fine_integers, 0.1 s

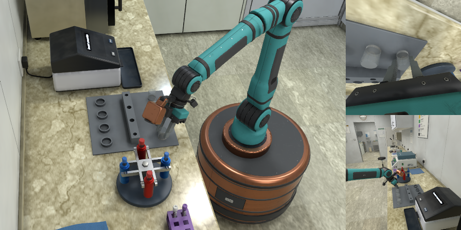R 637 271 36, 40 19 -90, -43 90 0, 32. Camera 1034 1313 1225, -27 -66 -70, -95 31 8
63706,27119,3573,-5910,26296,1378,3154

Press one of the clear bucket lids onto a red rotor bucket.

63720,27140,4730,-5907,26288,1387,4
